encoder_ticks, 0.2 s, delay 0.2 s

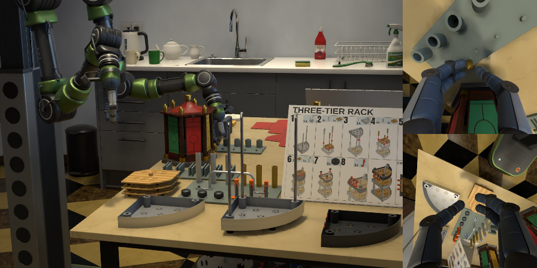R joints 22 2 136 -24 -104 -155, 403 -397 263, 0 0 -100, -49 87 0, 19, tips 0 -18 145, 12 18 147, -12 17 146. L joints 7 6 93 27 -75 130, 540 236 47, -5 5 -100, 75 -65 -7, 16, tips 0 17 145, 12 -16 147, -12 -16 147. Torso joints 686. Base. Camera 1209 -2120 639, -29 93 -22, 96 29 -2
2297,2076,3598,1770,864,289,19,0,-18,145,12,18,147,-12,17,146,2128,2114,3109,2355,1199,3531,16,0,17,145,12,-16,147,-12,-16,147,686,0,0,2048

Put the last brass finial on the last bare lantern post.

2297,2076,3599,1770,864,289,19,0,-18,145,12,18,147,-12,18,146,2128,2115,3072,2359,1227,3516,7,0,13,145,12,-11,147,-12,-11,147,686,0,0,2048
